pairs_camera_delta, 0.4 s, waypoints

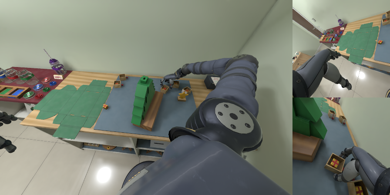R 168 -91 831, -10 74 66, -81 -45 38, 62, tips 15 8 125, 24 85 125, 6 85 126, -10 40 66, -22 39 59. L -407 104 292, 0 64 77, 67 57 -48, 96, tips 15 12 123, 21 -106 124, 4 -106 125, -13 -107 122, -28 -104 102. Base. Head -42 50. Camera 623, 0 -64 -77

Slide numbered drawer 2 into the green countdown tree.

R: position x=+0 y=+1 z=+1 rotation rx=+0.1 ry=+0.0 rz=+0.1 grip=-3 thumb thumb_x=+0 thumb_y=+4 thumb_z=+0 index index_x=+0 index_y=-4 index_z=+0 middle middle_x=+0 middle_y=-4 middle_z=+0 ring ring_x=+0 ring_y=+0 ring_z=+0 little little_x=+1 little_y=+0 little_z=+0 | L: position x=+0 y=+0 z=+0 | base forward=+0 left=+0 turn_left=+0.0
